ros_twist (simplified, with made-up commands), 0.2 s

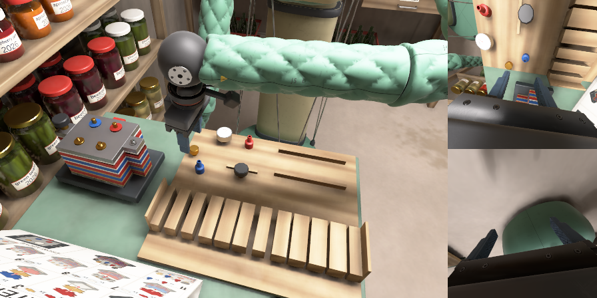R 267 -297 198, -36 34 -87, -87 -46 18, 110. L 717 -83 972, -9 -9 -99, 100 1 -9, 52. Base. Camera 1115 158 1441, -62 -25 -74, -37 93 -1

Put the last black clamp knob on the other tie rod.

right_twist: {linear: {x: 0.000, y: 0.001, z: 0.002}, angular: {x: 0.00, y: 0.00, z: 0.00}}
right_gripper: {position: 0.110}
left_twist: {linear: {x: -0.061, y: 0.254, z: -0.108}, angular: {x: 0.24, y: -0.17, z: 0.72}}
left_gripper: {position: 0.052}
cmd_vel: {linear: {x: 0.000, y: 0.000}, angular: {z: 0.00}}
